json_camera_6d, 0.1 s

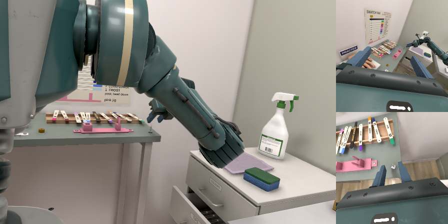R -49 27 1028, -47 49 73, 84 0 54, 34. L -521 -184 718, 59 8 80, 78 20 -59, 110. Camera 318, 13 -97 -22
{"right": {"position": [-0.049, 0.027, 1.028], "rotation": [-0.268, -0.870, 0.414, 0.843, -0.004, 0.538], "gripper": 0.034}, "left": {"position": [-0.521, -0.184, 0.718], "rotation": [0.208, -0.977, -0.050, 0.782, 0.197, -0.591], "gripper": 0.110}}

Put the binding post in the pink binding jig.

{"right": {"position": [-0.056, 0.038, 1.040], "rotation": [-0.272, -0.866, 0.419, 0.843, -0.004, 0.538], "gripper": 0.016}, "left": {"position": [-0.521, -0.184, 0.718], "rotation": [0.208, -0.977, -0.050, 0.782, 0.196, -0.591], "gripper": 0.110}}
